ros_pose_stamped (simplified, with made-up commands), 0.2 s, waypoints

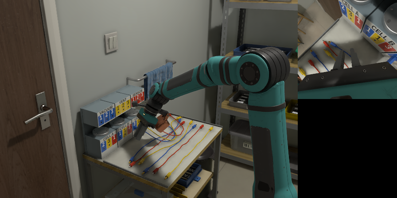R 715 88 80, 13 51 -85, 97 -23 1, 20. Base. Camera -283 763 769, 74 -55 -39, -61 -79 -2
pose: {position: {x: 0.7146, y: 0.0878, z: 0.0798}, orientation: {x: -0.755, y: -0.596, z: -0.217, w: 0.167}}
gripper: {position: 0.0196}
base: {forward: 0.0000, left: 0.0000, turn_left: 0.000}

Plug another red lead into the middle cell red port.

pose: {position: {x: 0.6977, y: 0.1163, z: 0.0735}, orientation: {x: -0.689, y: -0.670, z: -0.197, w: 0.193}}
base: {forward: -0.0001, left: 0.0001, turn_left: 0.000}
